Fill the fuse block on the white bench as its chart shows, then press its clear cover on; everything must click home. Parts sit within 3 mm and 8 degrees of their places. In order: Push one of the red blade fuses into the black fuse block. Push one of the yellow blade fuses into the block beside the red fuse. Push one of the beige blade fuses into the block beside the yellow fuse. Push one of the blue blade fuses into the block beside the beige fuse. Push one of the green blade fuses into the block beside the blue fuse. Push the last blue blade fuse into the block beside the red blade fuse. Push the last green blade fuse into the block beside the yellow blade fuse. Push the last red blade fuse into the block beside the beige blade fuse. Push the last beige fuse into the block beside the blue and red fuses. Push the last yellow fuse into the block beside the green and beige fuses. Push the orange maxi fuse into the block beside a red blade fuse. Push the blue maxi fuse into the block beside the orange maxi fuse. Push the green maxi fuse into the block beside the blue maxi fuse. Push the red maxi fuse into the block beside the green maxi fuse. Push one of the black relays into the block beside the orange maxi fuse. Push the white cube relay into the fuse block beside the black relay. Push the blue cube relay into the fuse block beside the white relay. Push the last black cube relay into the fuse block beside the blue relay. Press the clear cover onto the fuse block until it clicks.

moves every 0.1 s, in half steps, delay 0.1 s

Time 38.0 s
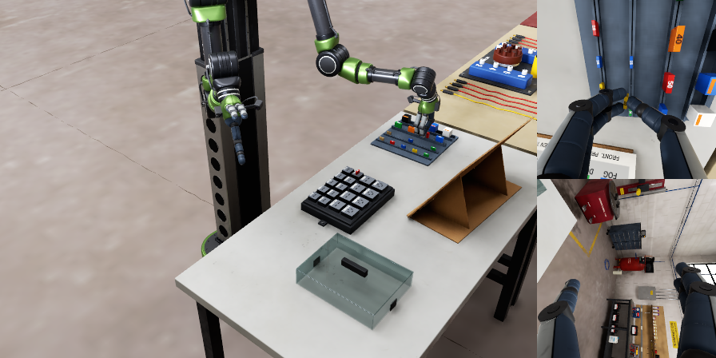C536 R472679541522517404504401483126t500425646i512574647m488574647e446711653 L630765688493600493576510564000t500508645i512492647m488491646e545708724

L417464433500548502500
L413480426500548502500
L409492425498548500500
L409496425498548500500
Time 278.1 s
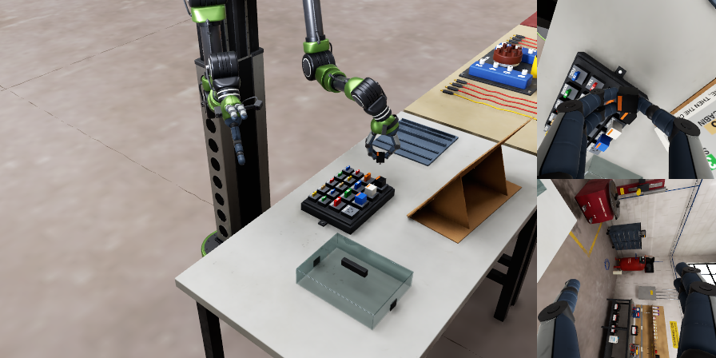C536 R472679541522517404504401483126t500425646i512574647m488574647e446711653 L578755627496600502597504475021t500521644i512482646m488482646e534707710

L428498385498534500500
L428498385498534500500
L428498385498534500500
L428500385498534500500
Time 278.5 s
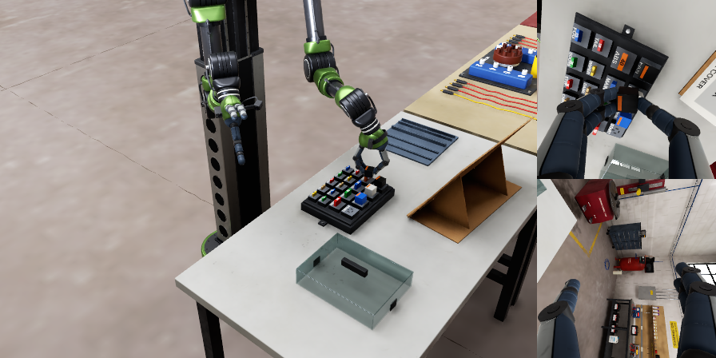C536 R472679541522517404504401483126t500425646i512574647m488574647e446711653 L566755607496600503589505455021t500521644i512482646m488482646e533702696

L429508389498534500500
L436522402498532500500
L449536419498528500500
L468540450498518500500
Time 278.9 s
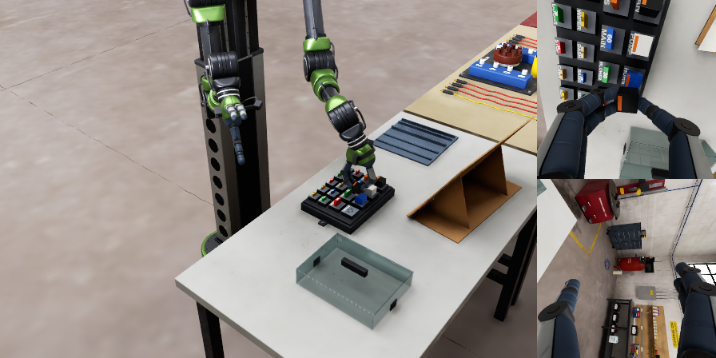C536 R472679541522517404504401483126t500425646i512574647m488574647e446711653 L554757588497600504579505438021t500521644i512482646m488482646e531693681

L485534479
L497522497
L501512504
L501504504
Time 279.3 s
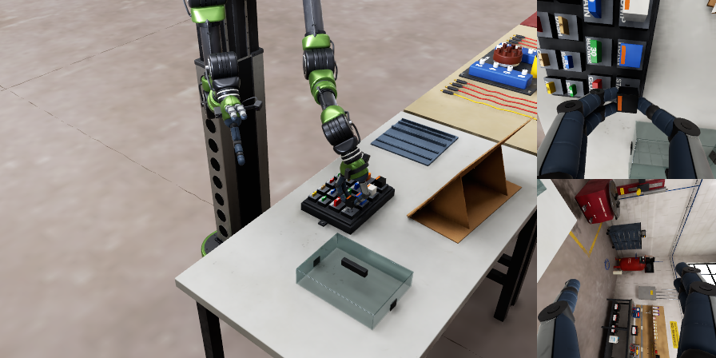C536 R472679541523517404504401483126t500425646i512574647m488574647e446711653 L551763583497600504575505434021t500521644i512482646m488482646e531690677

hold
hold
hold
hold
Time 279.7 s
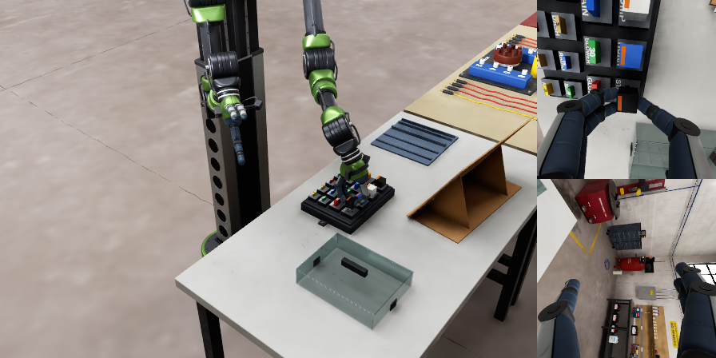C536 R472679541523517404504401483126t500425646i512574647m488574647e446711653 L551764583497600503575505434021t500521644i512482646m488482646e531691677

L501498504
L503498505
hold
hold
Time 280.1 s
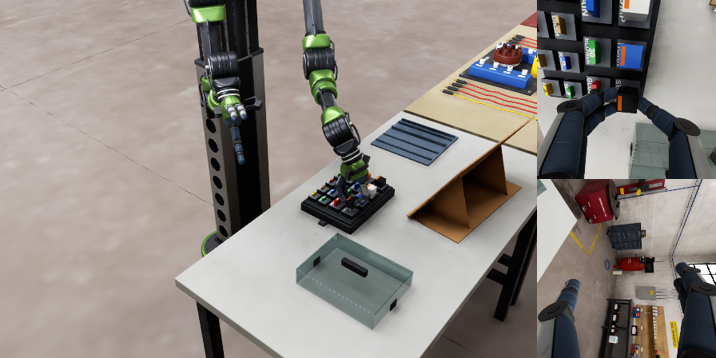C536 R472679541523517404504401483126t500425646i512574647m488574647e446711653 L552764583497600503575505434021t500521644i512482646m488482646e531691678

hold
L497502503500504502500
L495504503501508504500
L495506503
L499506502
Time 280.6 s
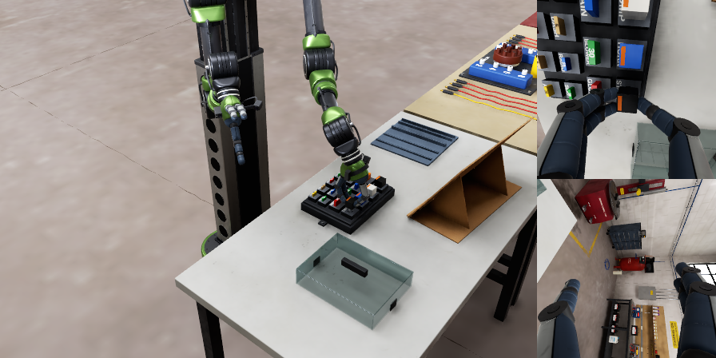C536 R472679541523517404504401483126t500425646i512574647m488574647e446711653 L551764583495600504573506432021t500521644i512482646m488482646e531691678

L499510502
L500510502
L500508502
hold
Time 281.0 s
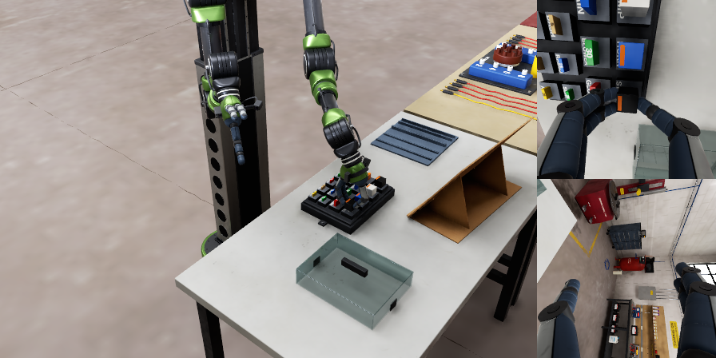C536 R472679541523517404504401483126t500425646i512574647m488574647e446711653 L551766583495600504573506432021t500521644i512482646m488482646e531690677

hold
hold
L501510504
L499520504
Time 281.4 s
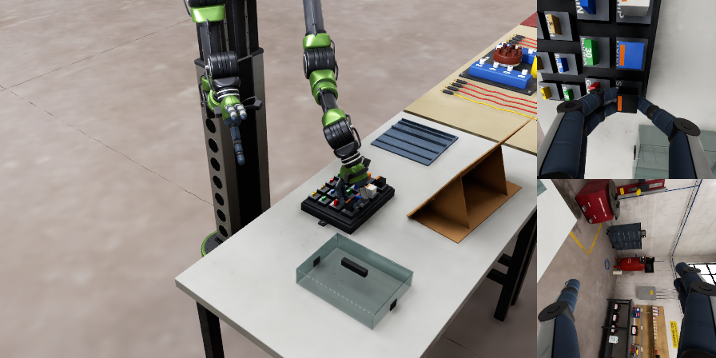C536 R472679541523517404504401483126t500425646i512574647m488574647e446711653 L551766583495600504573506432021t500521644i512482646m488482646e531690677

L497528507
L498532511
L498532511t500478492i500520493m500522491
Lt500477490i500519493m500521491
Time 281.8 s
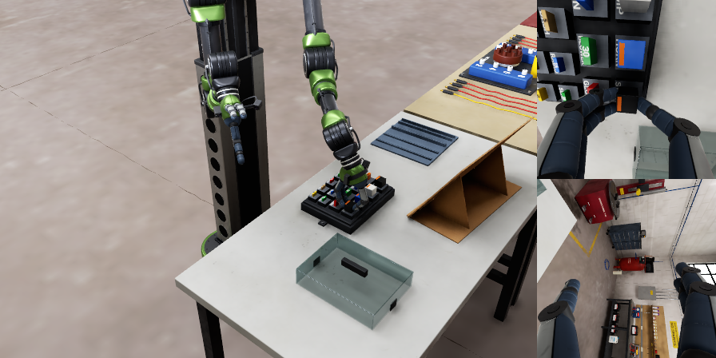C536 R472679541523517404504401483126t500425646i512574647m488574647e446711653 L551769583496600503573505431021t500520644i512481645m488482646e531689676

hold
hold
hold
L500512508t500488496i500510497m500511497
L499506506500500500500t500501500i500501500m500501500
